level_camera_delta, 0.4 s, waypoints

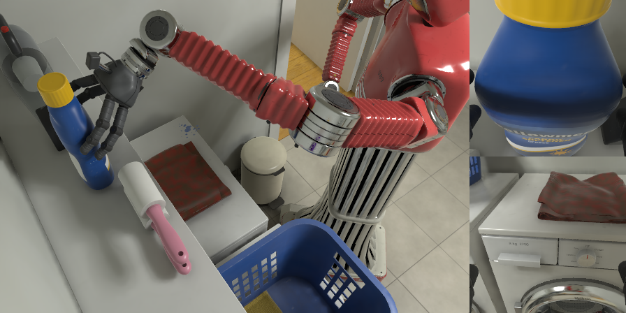R 173 1204 977, -74 23 -64, -65 -1 76, 126, tips 18 -74 147, 18 74 147, -18 74 147, -18 -74 147. L -298 607 504, -71 50 -49, -57 0 82, 125, tips 18 71 147, 18 -70 147, -18 -70 147, -18 73 147. Camera 2184, 0 81 58, 100 1 0

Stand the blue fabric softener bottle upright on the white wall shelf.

R500500500t500500500i500500500m500500500r500501500 L517494511500500500501t500503500i500496500m500496500r500501500
